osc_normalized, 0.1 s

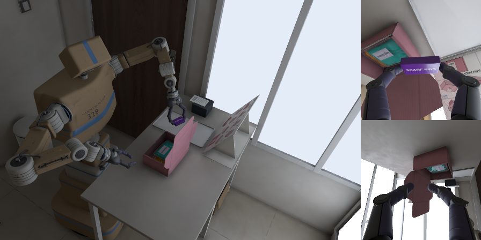R 399 -200 196, 51 60 -62, -76 65 1, 26, tips 0 -21 146, 0 21 146. L 486 214 157, 38 -22 -90, 53 85 2, 65, tips 0 41 146, 0 -41 146. Base. Camera 844 -1014 1297, -20 72 -66, 93 35 10

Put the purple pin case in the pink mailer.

[0.000, 0.000, 0.000, 0.000, 0.000, 0.000, 0.59, 0.000, 0.000, 0.000, 0.000, 0.000, 0.000, -0.002, -0.150, -0.013, -0.010, 0.003, -0.097, 0.21, 0.000, 0.000, 0.000, 0.000, 0.000, 0.000, 0.000, 0.000, 0.000]
